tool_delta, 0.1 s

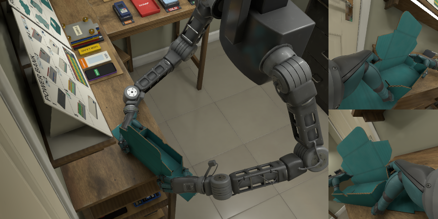R -99 1285 798, 57 43 -70, -71 -18 -68, 96, tips 15 -19 119, 21 113 120, 4 114 121, -13 108 121. L 32 1280 651, -40 61 68, 90 12 42, 94, tips 14 11 122, 21 -97 127, 4 -100 126, -13 -98 121. Base. Camera 2110, 0 80 60, 100 0 0

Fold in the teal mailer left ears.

R500500500500500500500t500500500i501499501m500500500r500500499 L500497500501500499486t501490502i500508500m500504500r500503500 B500500500
